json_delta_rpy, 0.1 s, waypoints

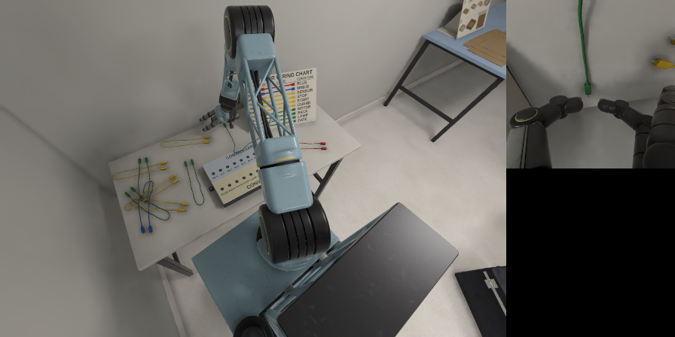R 826 -250 44, 40 -3 -92, 30 95 10, 23, tips 0 -24 158, 30 122 159, 0 22 160, -30 125 157. Base. Head -37 58. Camera -5 161 970, 43 -32 -85, -60 -80 0

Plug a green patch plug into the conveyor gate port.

{"arm": {"position": {"x": 2.5, "y": -3.5, "z": -19.3}, "rotation": {"roll": -4.4, "pitch": -12.8, "yaw": 2.8}, "thumb": {"thumb_x": 0.0, "thumb_y": 0.1, "thumb_z": 0.1}, "index": {"index_x": 0.0, "index_y": 3.2, "index_z": -2.4}, "middle": {"middle_x": 0.0, "middle_y": -0.5, "middle_z": -0.2}, "ring": {"ring_x": 0.0, "ring_y": 0.1, "ring_z": 0.3}}, "base": {"forward": 0.1, "left": 0.0, "turn_left": 0.0}, "head": {"pan": 0.7, "tilt": 0.0}}
